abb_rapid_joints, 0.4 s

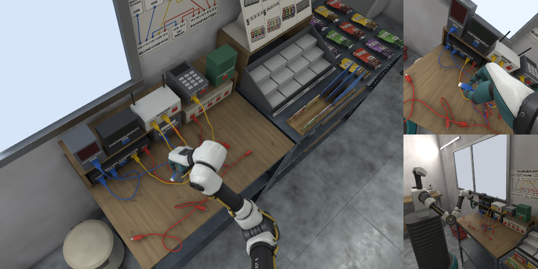R joints 31 41 120 53 -104 26, 479 -325 1038, -8 16 -98, 100 6 -7, 3, tips 17 34 124, 16 60 125, 7 45 63, -10 43 56, -22 42 51. Torso joints 332. Base. Camera 162 -90 1967, 35 -37 -86, -67 -74 5
MoveAbsJ [30.8,41.4,120.3,52.7,-104.5,25.8], vmax, fine, tool0;
g_MoveTo 3.2;
Set_thumb [16.9,34.1,124.2];
Set_index [15.6,60.0,125.0];
Set_middle [6.9,44.7,62.9];
Set_ring [-10.3,42.8,55.6];
Set_little [-21.9,41.9,50.6];
Set_torso [331.9];
Set_base [0.0,0.0,0.0];

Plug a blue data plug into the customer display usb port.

MoveAbsJ [30.1,26.5,121.9,27.8,-104.9,31.4], vmax, fine, tool0;
g_MoveTo 0.0;
Set_thumb [19.1,57.4,115.2];
Set_index [20.0,36.5,114.7];
Set_middle [6.9,44.5,63.5];
Set_ring [-10.4,43.0,55.3];
Set_little [-21.2,41.1,51.2];
Set_base [0.2,0.1,0.0];
